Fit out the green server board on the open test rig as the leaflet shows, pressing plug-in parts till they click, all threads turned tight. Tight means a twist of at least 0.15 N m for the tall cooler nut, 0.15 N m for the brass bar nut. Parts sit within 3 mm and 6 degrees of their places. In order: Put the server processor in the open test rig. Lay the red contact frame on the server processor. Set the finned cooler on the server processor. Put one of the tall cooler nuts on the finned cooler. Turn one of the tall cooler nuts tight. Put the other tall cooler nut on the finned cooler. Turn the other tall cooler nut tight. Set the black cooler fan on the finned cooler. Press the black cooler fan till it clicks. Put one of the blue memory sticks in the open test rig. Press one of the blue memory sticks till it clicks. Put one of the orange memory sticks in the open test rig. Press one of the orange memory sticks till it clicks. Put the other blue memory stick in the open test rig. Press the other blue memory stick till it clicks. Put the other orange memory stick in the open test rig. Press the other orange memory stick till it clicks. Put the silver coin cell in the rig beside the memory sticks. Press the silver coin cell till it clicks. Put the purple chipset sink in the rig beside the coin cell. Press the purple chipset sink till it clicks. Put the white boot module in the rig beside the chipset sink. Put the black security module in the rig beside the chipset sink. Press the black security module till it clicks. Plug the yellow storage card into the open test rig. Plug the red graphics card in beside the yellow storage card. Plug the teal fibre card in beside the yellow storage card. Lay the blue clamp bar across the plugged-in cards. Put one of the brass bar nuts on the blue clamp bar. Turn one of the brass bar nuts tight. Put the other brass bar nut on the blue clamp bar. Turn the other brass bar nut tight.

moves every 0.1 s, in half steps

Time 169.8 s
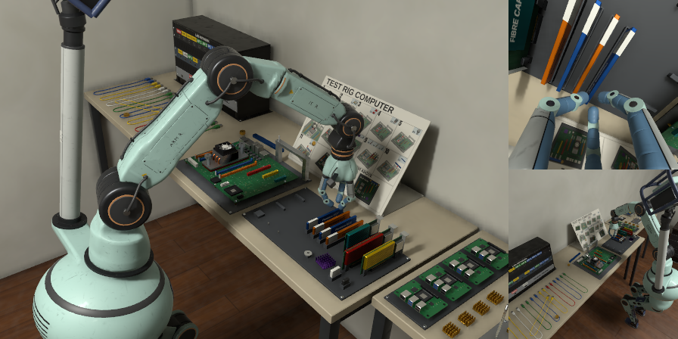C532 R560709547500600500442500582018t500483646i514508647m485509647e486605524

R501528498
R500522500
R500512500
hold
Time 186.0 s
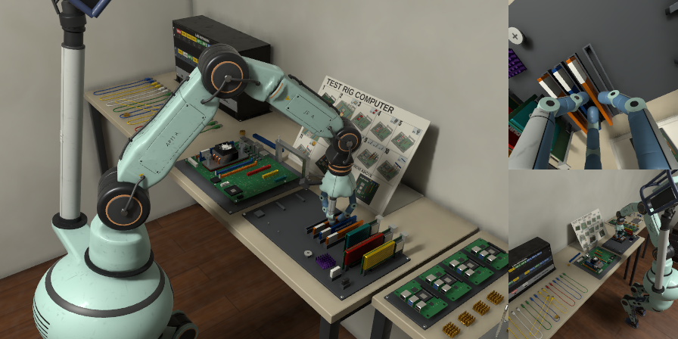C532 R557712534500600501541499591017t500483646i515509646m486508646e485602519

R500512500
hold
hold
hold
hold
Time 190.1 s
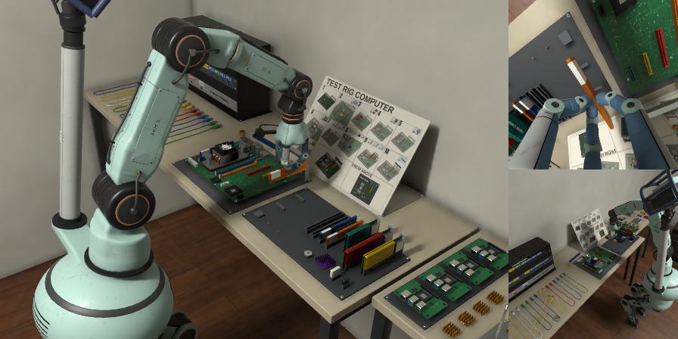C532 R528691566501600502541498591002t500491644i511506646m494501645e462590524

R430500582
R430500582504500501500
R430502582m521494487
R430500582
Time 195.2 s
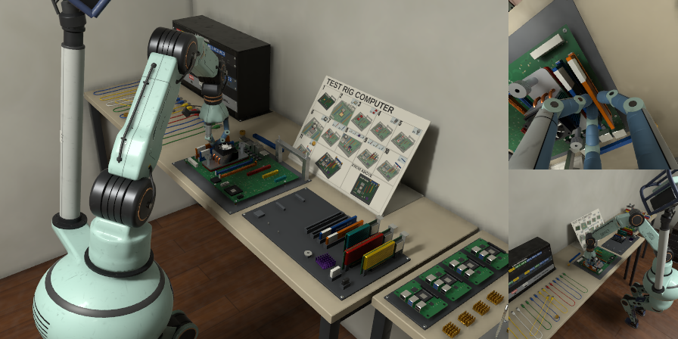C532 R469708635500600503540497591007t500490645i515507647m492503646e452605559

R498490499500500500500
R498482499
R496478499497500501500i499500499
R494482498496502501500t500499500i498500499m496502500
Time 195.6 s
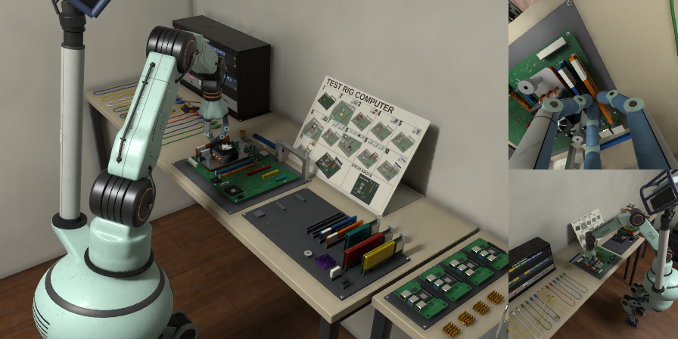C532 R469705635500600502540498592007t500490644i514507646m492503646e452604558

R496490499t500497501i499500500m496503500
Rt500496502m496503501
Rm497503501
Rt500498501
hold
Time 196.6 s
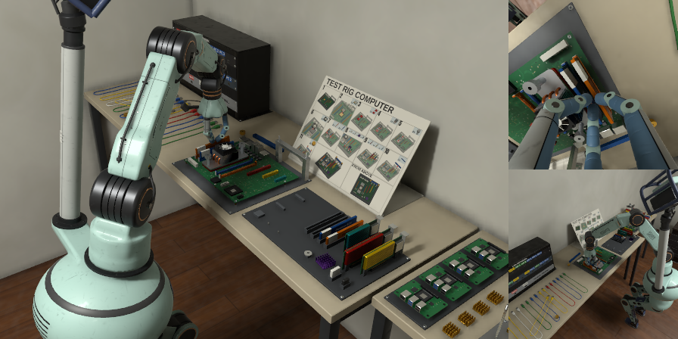C532 R468704634499600500542501591006t500489646i510505647m490505647e451604558

R500508500t500504500i496498500m504498500
R500510500t500504500i496498500m504498500
R500512500t500504501i496498500m504497500
R501514498t500502499i497498498m504498498
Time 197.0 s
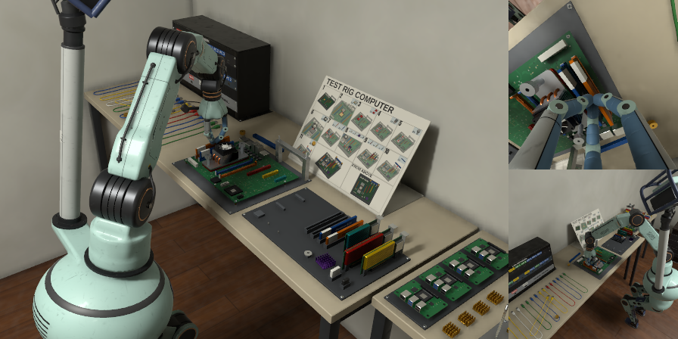C532 R468705634500600500542500591000t500492647i507503647m492504648e452604559

R501516498i496498497m505498496
R501522498t500509494i488494492m513494491
R500524500t500516490i481490487m521489485
R500526500t500518489i478488485m523488483
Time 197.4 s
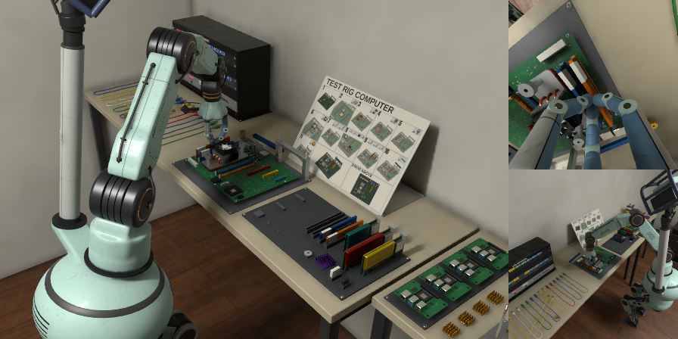C532 R468706634500600501542500591000t500492647i507503645m493502646e452605559

R500526500
hold
hold
R501528498498500499500
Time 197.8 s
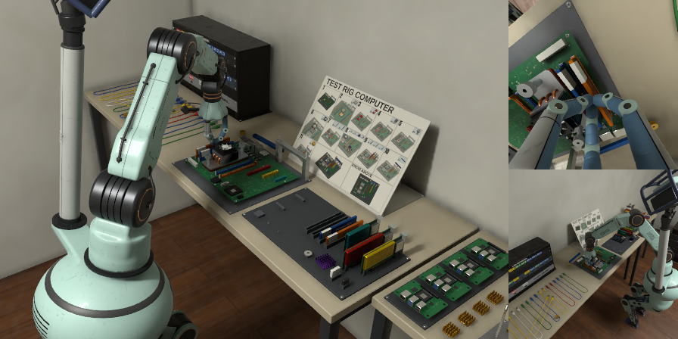C532 R468706634499600501541500591000t500492646i507504645m493501646e452605559

R501532498
R501532498
R499526497496500499500
hold
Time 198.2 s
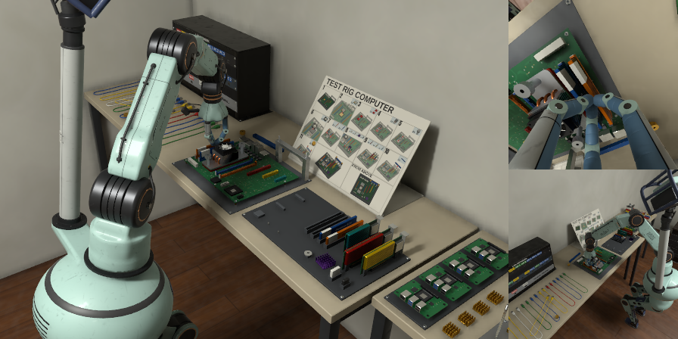C532 R468707635500600501541499591000t500493646i507504645m494501646e452605559

hold
R499516497m522490484
R501506498t500511493i485491490m515494489
R501486498500500500500t500500498i497498497m502501497
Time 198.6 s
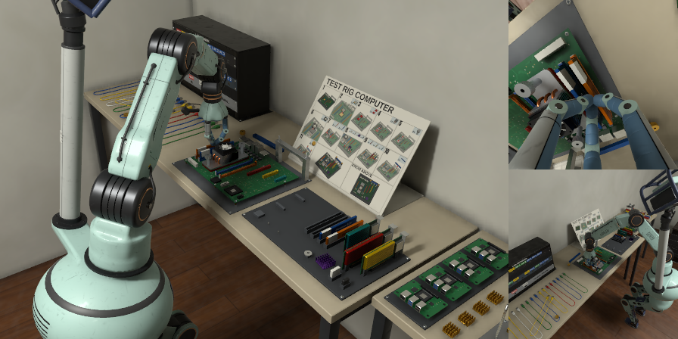C532 R468707635500600500541500591000t500492646i507504646m493501646e452605559

R504462495t500492500i506504501m493507500
R517444482t500491501i508505501m492506501
R533448465
R554466447i504502501
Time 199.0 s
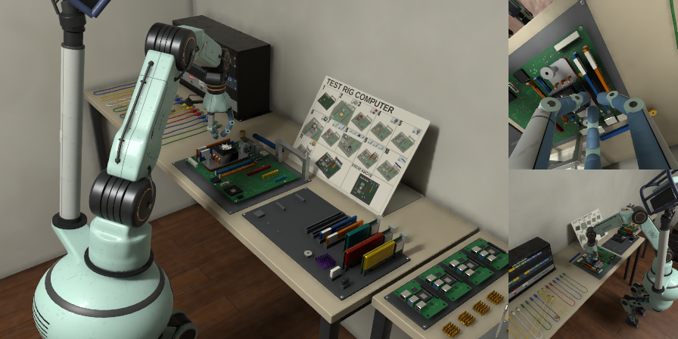C532 R474697629500600501541499591016t500484646i513508646m486507646e452600553

R567486434
R571496427
R574500424
R574500424
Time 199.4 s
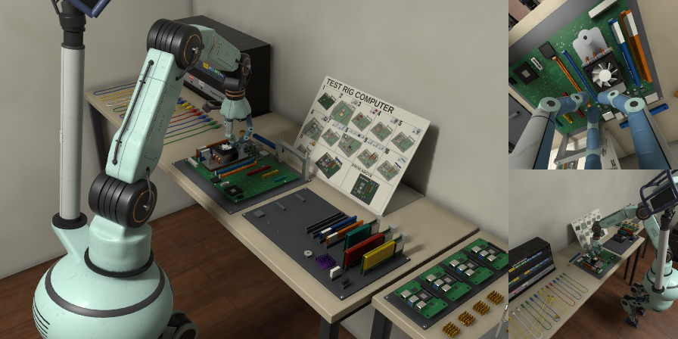C532 R487696616500600501541499591017t500484647i514508646m486508646e456596544

R574500424
R574500426
R573500428
R572500425
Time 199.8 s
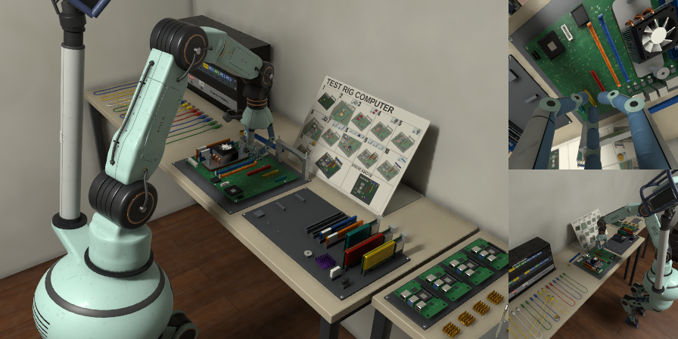C532 R506696597500600501541499591017t500484647i514508646m486508646e459593536

R572500425
R574500426
R573500428
R571500427
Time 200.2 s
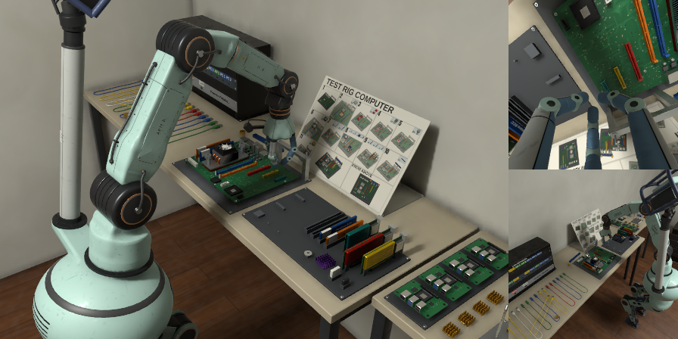C532 R522696581500600501541499591017t500484647i514508646m486508646e463593531

R574500424
R574500426
R574500426
R574500424
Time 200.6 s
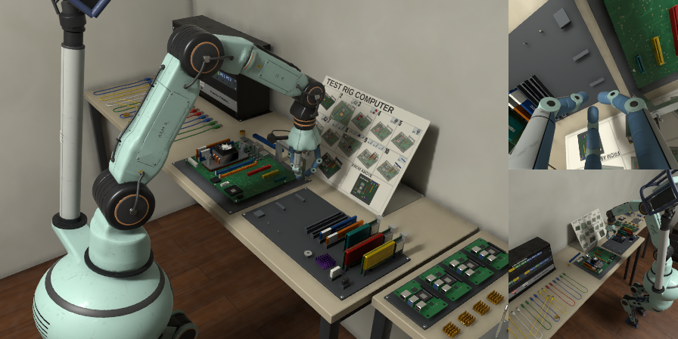C532 R538696565500600501541499591017t500484647i514508646m486508646e469594527

R574500426
R574502426
R574500426
R574500426
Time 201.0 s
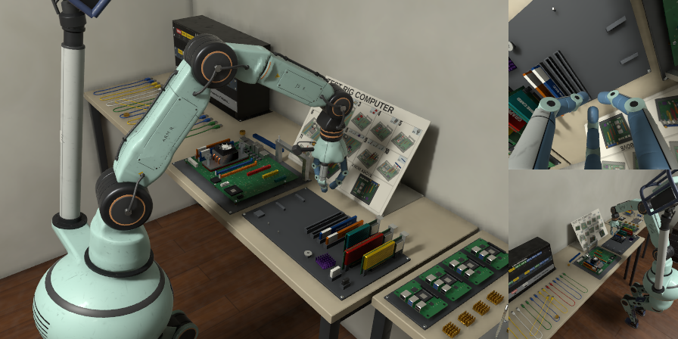C532 R554696549500600501541499591017t500484647i514508646m486508646e478598523

R571502429
R564512435499502497500
R552522446
R535534465
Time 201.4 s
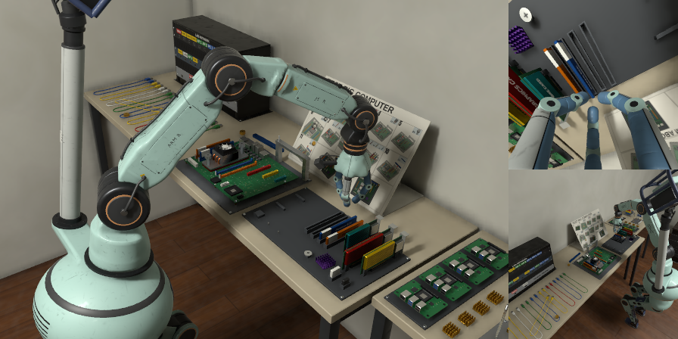C532 R567699536500600500542499591017t500484647i514508646m486508646e486604520

R519544481500500500500
R509538492
R503528497
R500516500
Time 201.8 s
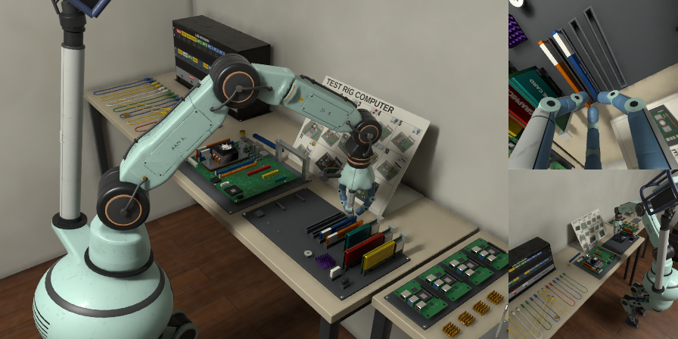C532 R569707534500600501542499591017t500484647i514508646m486508646e491608519

hold
hold
hold
hold
R502514501
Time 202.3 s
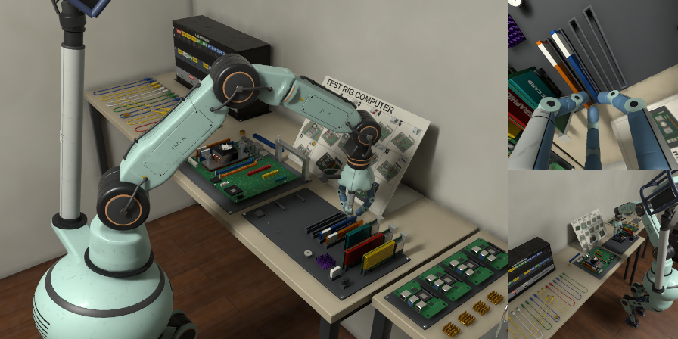C532 R569707534500600501542499591017t500484647i514508646m486508646e491608519

R504526501500498500500
R502528501
R500522500
R500512500
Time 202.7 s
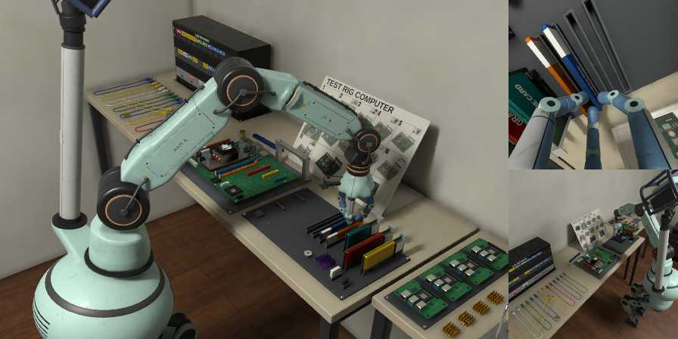C532 R569712535500600501541499591017t500484647i514508646m486508646e493610520

R500504500
hold
hold
Rt500505500i496498500m504498500
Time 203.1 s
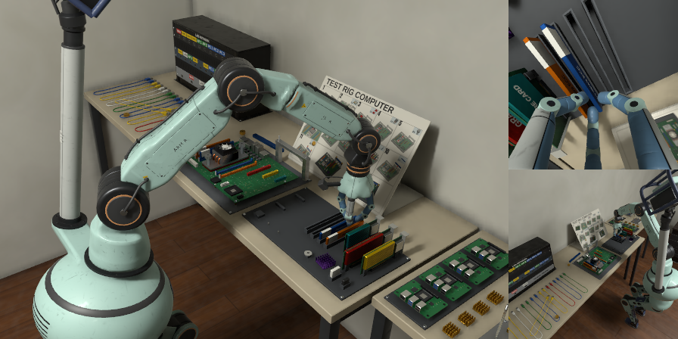C532 R569713535500600501541499591017t500484647i514508646m486508646e493610520

hold
Rt500505500i496497500
Rt500501500i500499500m504498500
Rm504498500
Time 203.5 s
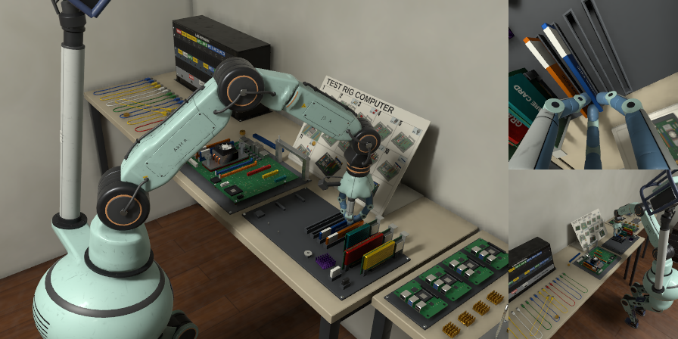C532 R569712535500600501541499591010t500488647i512507647m489506647e493610520

Rm505498500
Rm505497500
Ri499500499m506497499
Rt500504498i493497497m506497496
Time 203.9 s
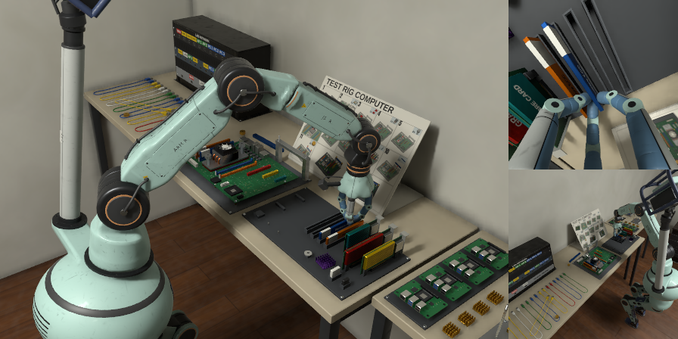C532 R569712535500600501541499591008t500488647i513507647m492504648e493610520

Rt500511494i485492491m514493490
Rt500517490i477487485m520489484
Rt500516491i477487484m521489484
hold
R500500500t500514492m520490485
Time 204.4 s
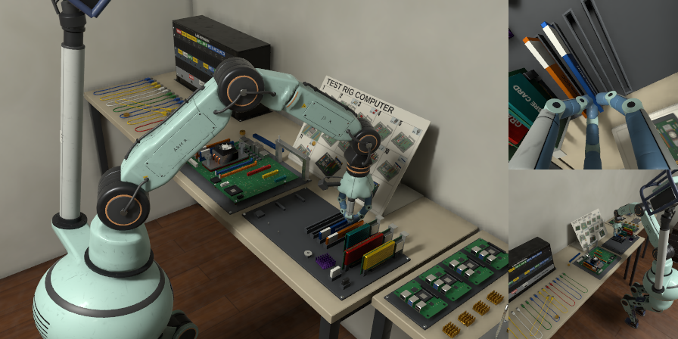C532 R569713535500600501541499591002t500492645i511506646m494502645e493610520

R500498500
R500486500
R498468499
R494450504
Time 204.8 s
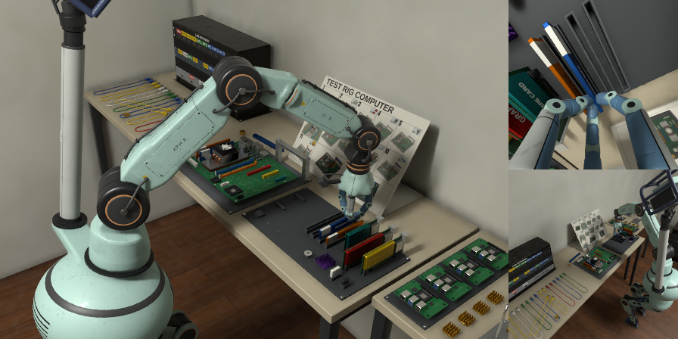C532 R569709535500600501541499591002t500492645i511506646m494502645e492609520

R485442514
R466452539m520491486
R445472564
R432488576
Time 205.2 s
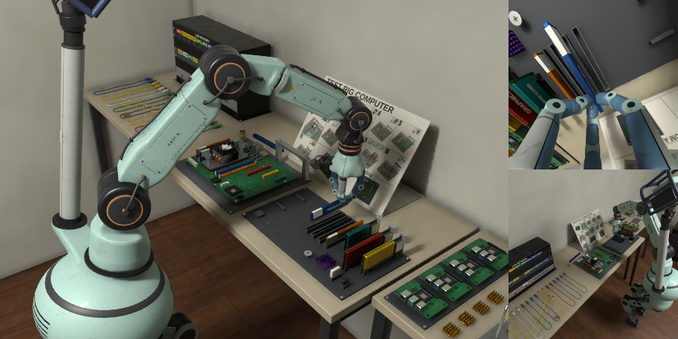C532 R561700543501600501541499591002t500492645i511506646m494502645e484603522

R429496577501500503500
R429500579
R430500582504500501500
R431500580
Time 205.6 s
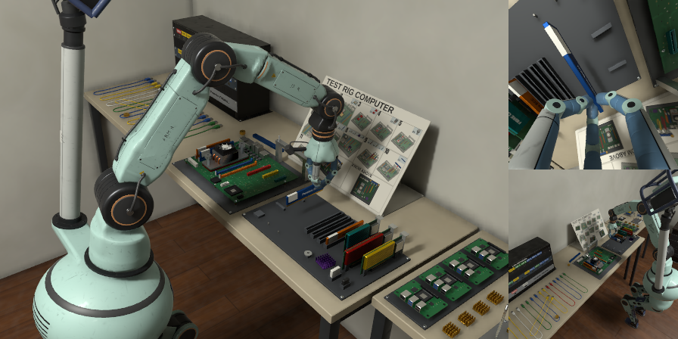C532 R546699560500600502541499591002t500492645i511506646m494502645e475598526

R429500577
R429500577501500503500
R431500580
R430500582504500501500
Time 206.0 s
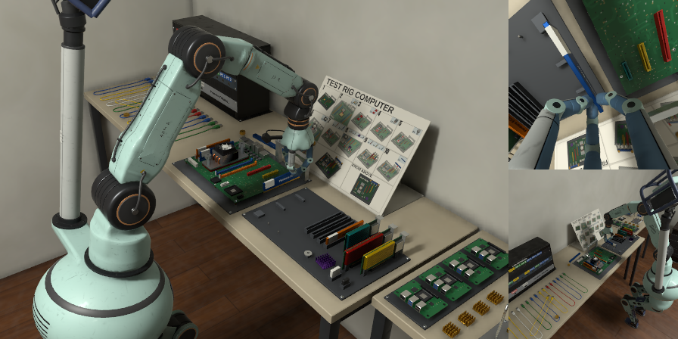C532 R530699577500600502541498591002t500492645i511506646m494502645e469595531

R428500581m520492486
R429500579
R429500579501500503500
R429500579503500503500
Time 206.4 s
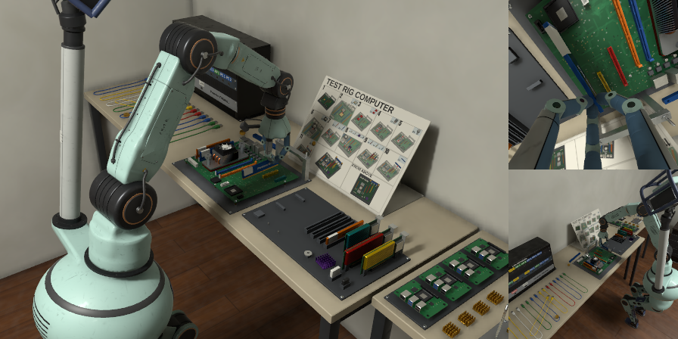C532 R515699594499600503541497591002t500492645i511506646m494502645e464595536

R432500576
R438500572
R445500562
R455506550
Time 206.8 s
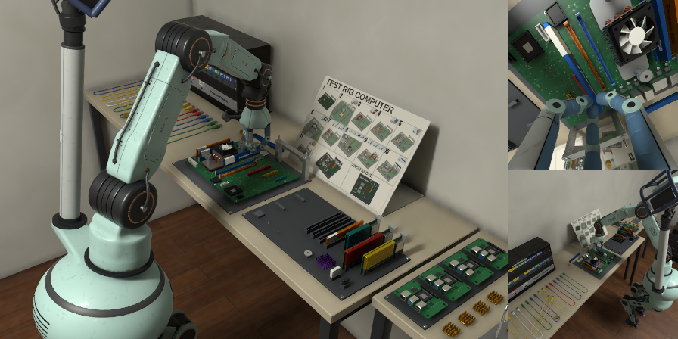C532 R501700609499600504541497591002t500492645i511506646m494502645e461597542

R466510539504500501500
R480518523
R493522508
R499516502
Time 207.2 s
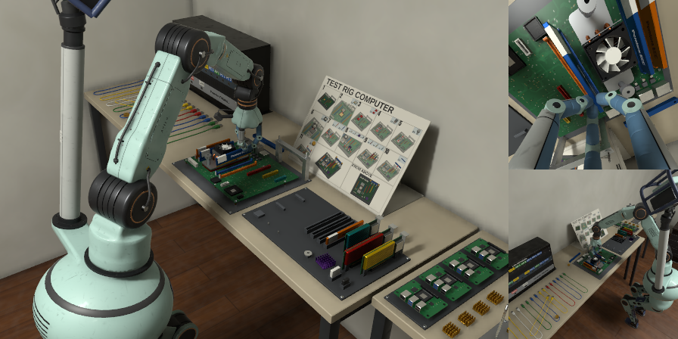C532 R496703615498600505541496591002t500492645i511506646m494502645e460598545

hold
Rt500515491m519492487
hold
hold
R500502500497500501500
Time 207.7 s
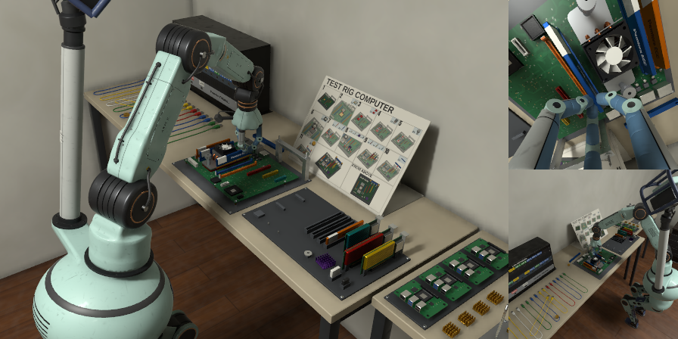C532 R496704615498600506541496591002t500492645i511506646m494502645e461599545

R502506501
R502510501496498501500
R503510499
R500508500501500498500
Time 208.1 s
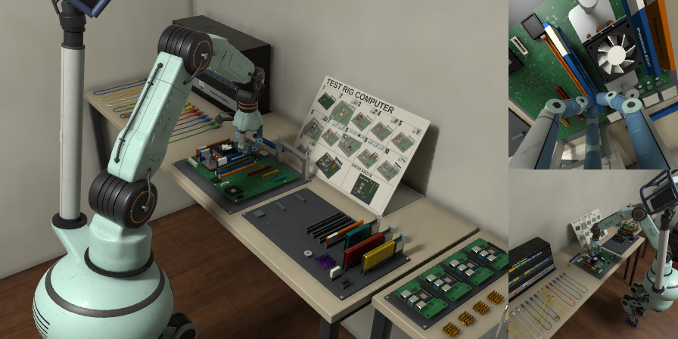C532 R496706615498600503540498591002t500492645i511506646m494502645e461600547

R497506497
R495504496499500502500
R498504499
R502506501496500505500
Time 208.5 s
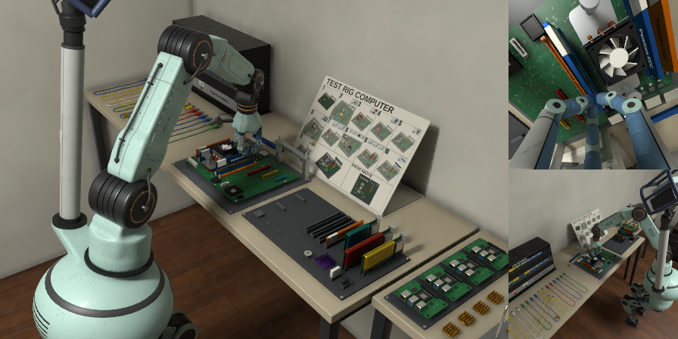C532 R496706615497600503541498591002t500492645i511507646m494502645e461600547

R502508501499500504500
R503508503503500499500
R502508501504500493500i478487485m519493488
R498508499505500491500
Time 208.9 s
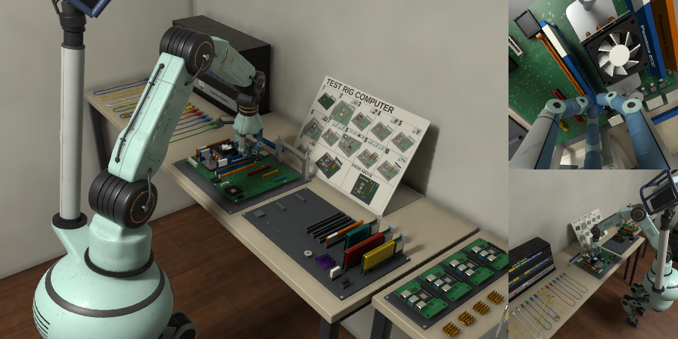C532 R496708615498600504541497591002t500493644i511507646m494502645e462601548

R496510499504500493500t500514492m520490485
R498510499504500495500t500513492
Ri479485485
R498506499501500498500
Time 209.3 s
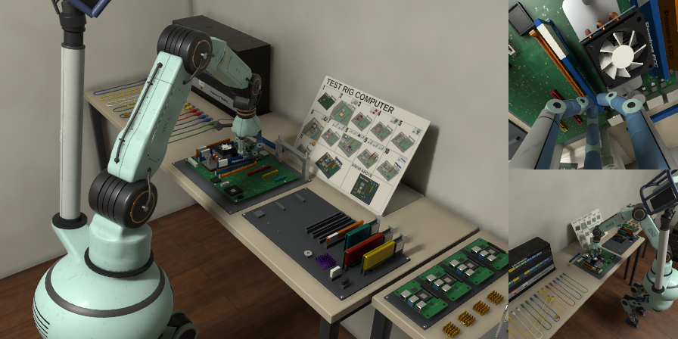C532 R496709615502600507540493591002t500493644i511507646m494502645e461600547

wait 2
Rt500509495i485489491m515492490
R497502497t500503499i495497498m505498498
Rt500499500i501501500m499501500
R498502499t500497500i502501500m498501500
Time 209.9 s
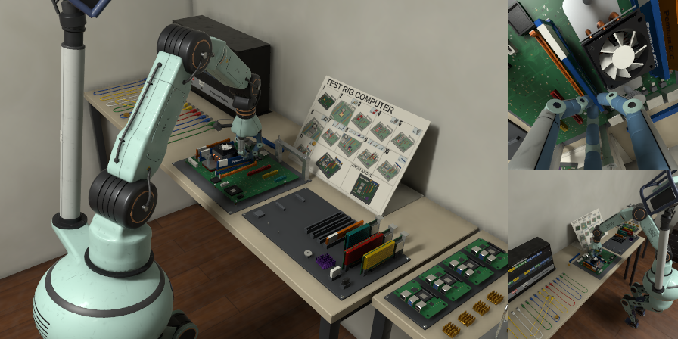C532 R496710615502600507540493591004t500492645i512509647m493503646e461599547

Rm498501499
R498500499
R500488500
R499474502500496500500
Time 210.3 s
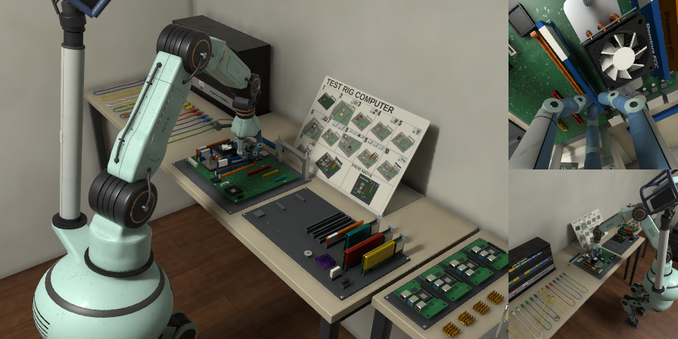C532 R496709615502600507540493591008t500490645i514509647m491504645e461599546

R494472498498480499500
R485478493498458499500i499499499m497502500
R478486490496438499500t500498501i499499500m496503501
R472494488494426498500t500497501i499499500
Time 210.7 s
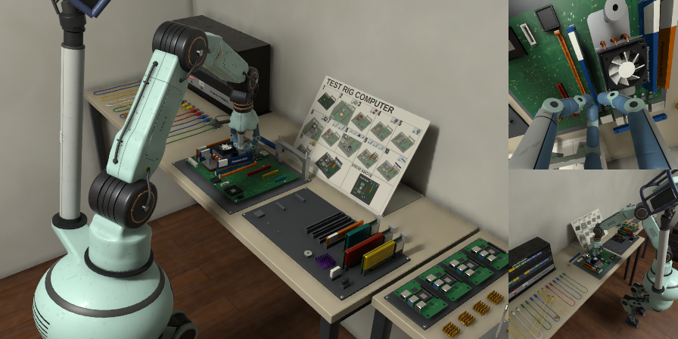C532 R494704614501600506520494598009t500490645i513509646m490505645e459597544

R471500486492420499500t500496502
R471500486494420500500i502499501
R474500489494426500500
R478500490496436499500i501500500
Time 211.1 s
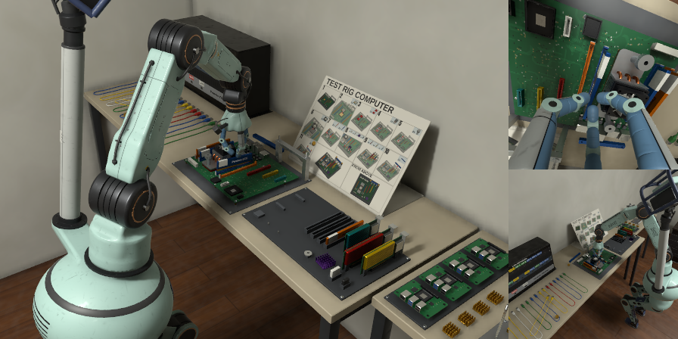C532 R487704611500600501457499590013t500486646i513507647m488507646e456595543

R487500496498462499500
Rm499501501
hold
hold
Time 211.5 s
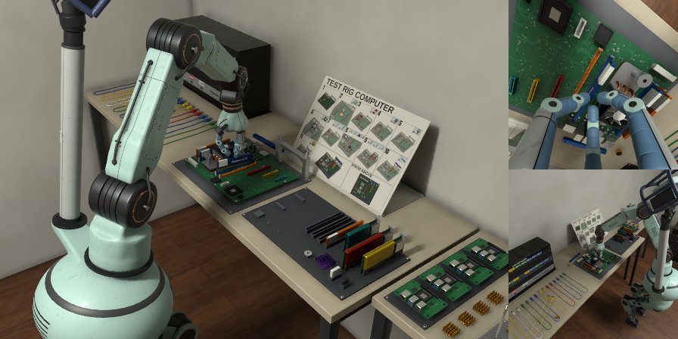C532 R486704610500600501442500581014t500486647i513507646m487507647e456595543

R500502500t500505500i496498500m505498500
R501504498
R501504498t500505500i496498500m505497500
R500504500497498501500t500505500i496498500m505497500
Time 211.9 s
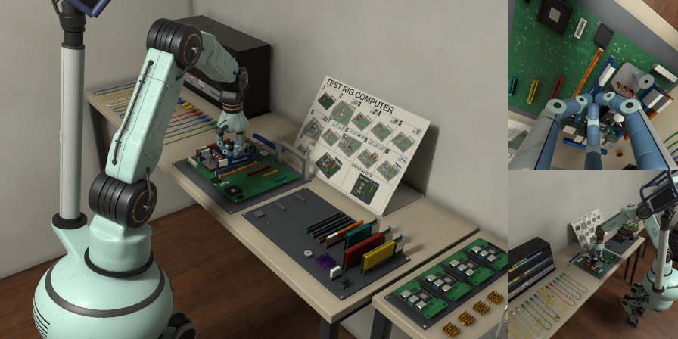C532 R486704610500600501442500582005t500490647i510506646m491505647e456595543

R500508500t500505500i496498500m505497500
R499510502500500500500t500505500i496498500
R500514500i496498500
R502518501t500503498i499500499m503498498
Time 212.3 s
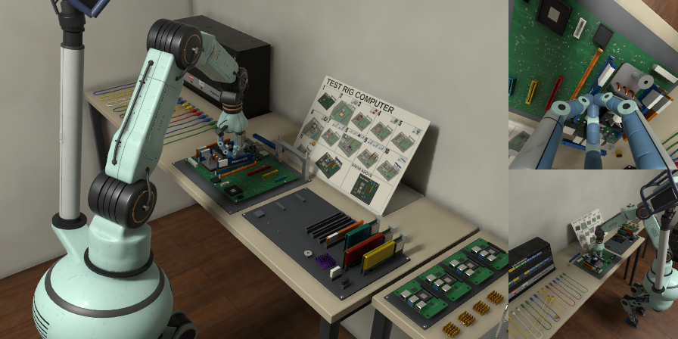C532 R485705610500600500442500581000t500493648i507504647m493504648e456595543

R503524499t500506497i495498498m508496496
R501526498i495498498
R499528497t500512494i488494494m514491492
R501528498t500519489i480489487m521487485
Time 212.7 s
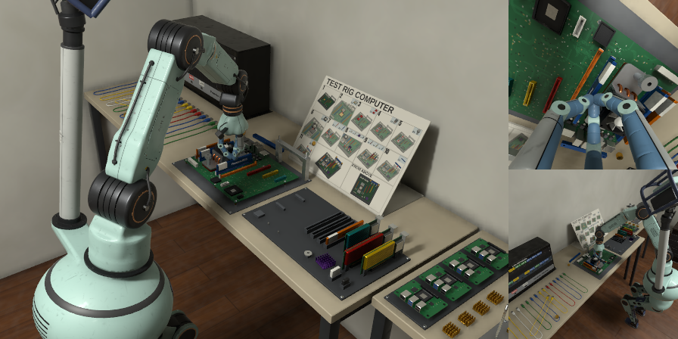C532 R486707610500600501442500581000t500493647i507503646m496504646e457596544

R501522498t500521487i477488483m523485482
R501522498
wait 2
R501514498
R501506498
R500496500
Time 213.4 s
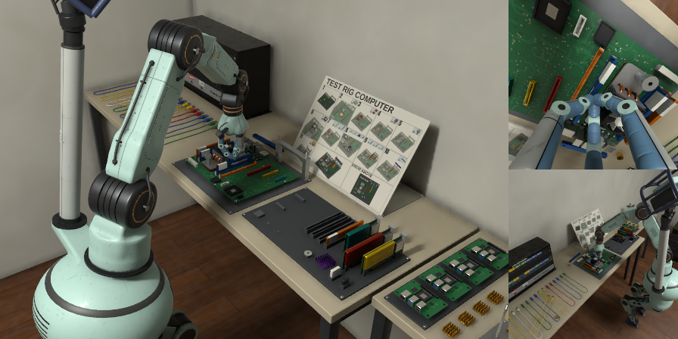C532 R486707610500600500442500581000t500494647i507503646m496504646e457596544

R498488499
R498488499
R500494500i478488484
hold
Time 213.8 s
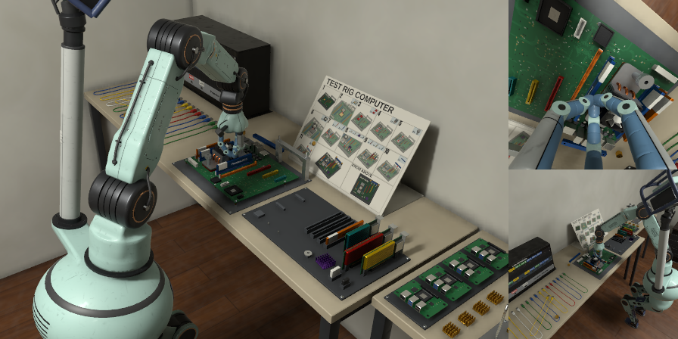C532 R485705610500600500442500581000t500494647i506503646m496504647e456595543

Rm523485482
R501498498t500519488
R508488490500502500500t500512492i485492489m516489488
R517480480500506500500t500499497i498499497m501498496
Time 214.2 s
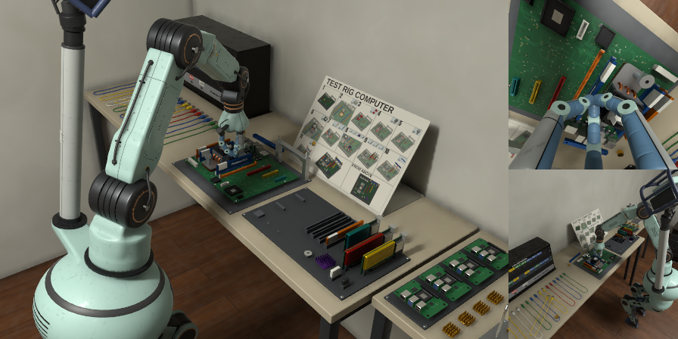C532 R487703609500600500443500582000t500494647i507503646m496504647e456595542

R534484461500512500500t500489500i508505501m491505500
R549494443500520500500t500489500i509506501m490506500
R561498432500524500500i507505502
R567500426498526499500t500497500
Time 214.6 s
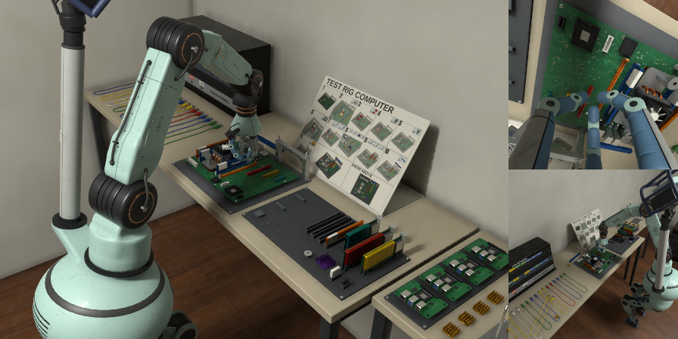C532 R496702598500600500453499588016t500483647i514508646m487508646e458592536

R571500421498528499500
R569500422500528500500
R569500422500528500500t500501500m500499500
R569500422499526497500
